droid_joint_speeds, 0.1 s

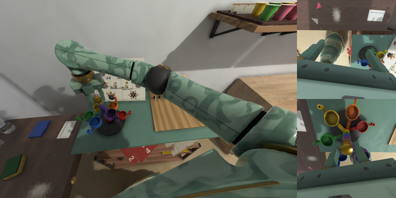R joints 85 -11 -69 56 115 -129 -70, 504 86 225, 0 0 -100, -2 -100 0, 40. L joints 112 78 -83 116 -130 141 -131, 361 387 346, 0 0 -100, 89 -45 0, 110. Torso joints 382. Base. Camera 125 -28 577, 62 -24 -75, -36 -93 0

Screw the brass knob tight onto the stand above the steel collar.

[-0.14, -0.09, 0.29, -0.05, -0.13, -0.30, -2.04, 0.63, 0.00, 0.01, 0.00, 0.00, 0.00, 0.00, -0.01, 0.00, 0.000, 0.000, 0.000, 0.00]
